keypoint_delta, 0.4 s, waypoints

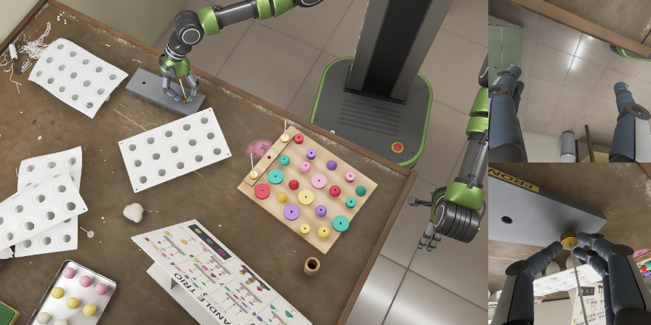R -256 1309 755, 13 91 -40, 99 -12 6, 16, tips 0 -18 145, 12 18 147, -12 12 146. L 413 1263 344, 0 100 0, 28 0 96, 126, tips 0 75 145, 12 -74 147, -12 -74 147. Camera 1357, -5 92 38, 100 6 0

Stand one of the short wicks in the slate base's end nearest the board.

R500506500496501500505500500t500498500i500502500m500503500 L500500500501499500501499500
